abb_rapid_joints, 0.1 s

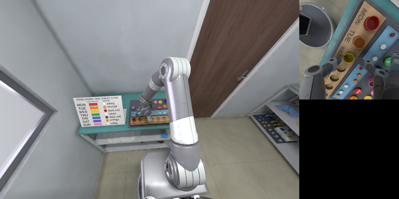R joints 0 45 18 115 -39 29 9, 520 134 71, 0 0 -100, 90 44 0, 44, tips 0 -35 176, 30 120 161, 0 33 178, -30 118 163. Torso joints 875. Base. Camera 17 149 921, 65 -6 -76, -10 -100 0
MoveAbsJ [-0.5,44.9,18.4,114.6,-39.0,29.3,9.2], vmax, fine, tool0;
g_MoveTo 44.5;
Set_thumb [0.0,-35.0,175.7];
Set_index [30.3,120.2,160.8];
Set_middle [0.0,32.8,177.9];
Set_ring [-30.3,117.7,163.1];
Set_torso [874.7];
Set_base [0.0,0.0,0.0];

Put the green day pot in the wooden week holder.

MoveAbsJ [1.6,45.2,19.8,111.9,-39.3,32.5,4.7], vmax, fine, tool0;
g_MoveTo 44.9;
Set_thumb [0.0,-34.8,175.7];
Set_index [30.3,124.3,157.7];
Set_middle [0.0,32.4,177.8];
Set_ring [-30.3,122.5,159.3];
Set_base [0.2,0.0,0.0];
